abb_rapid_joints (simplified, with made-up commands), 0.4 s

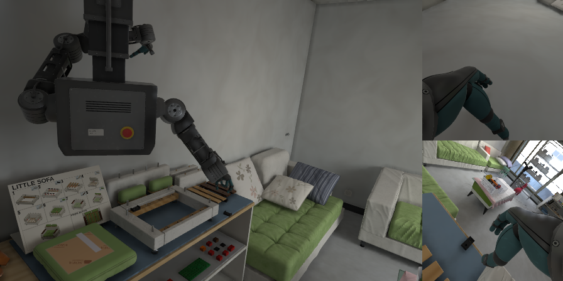R joints -15 37 16 92 6 -102 113, 289 -626 181, -1 1 -100, -60 -80 0, 55, tips 15 12 124, 23 82 125, 7 82 125, -10 40 66. L joints 133 -8 -84 68 57 -89 19, 529 -138 911, 67 51 -54, -71 65 -27, 96, tips 15 12 123, 21 -106 124, 4 -106 125, -13 -107 122. Torso joints 584. Base. Camera -1107 -24 864, 91 -33 -25, -31 -95 9
T_ROB_R: MoveAbsJ [-15.1,36.9,15.5,92.1,5.8,-102.3,113.1], v10, fine, tool0;
T_ROB_R: g_MoveTo 55.1;
T_ROB_R: Set_thumb [15.1,11.7,124.0];
T_ROB_R: Set_index [23.3,81.7,125.1];
T_ROB_R: Set_middle [6.7,81.8,125.4];
T_ROB_R: Set_ring [-10.1,39.9,65.5];
T_ROB_L: MoveAbsJ [133.3,-8.4,-83.7,67.6,57.4,-88.8,19.5], v10, fine, tool0;
T_ROB_L: g_MoveTo 96.0;
T_ROB_L: Set_thumb [15.1,12.0,123.1];
T_ROB_L: Set_index [21.1,-105.7,124.2];
T_ROB_L: Set_middle [4.0,-106.2,125.3];
T_ROB_L: Set_ring [-12.5,-106.9,121.5];
Set_torso [584.5];
Set_base [0.0,0.0,0.0];

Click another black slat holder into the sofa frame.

T_ROB_R: MoveAbsJ [-13.7,36.4,15.0,89.3,5.3,-101.3,113.9], v30, fine, tool0;
T_ROB_R: g_MoveTo 54.9;
T_ROB_R: Set_thumb [14.9,11.2,124.0];
T_ROB_R: Set_middle [6.7,81.6,125.4];
T_ROB_R: Set_ring [-10.1,39.9,65.6];
Set_base [-0.2,0.3,0.0];
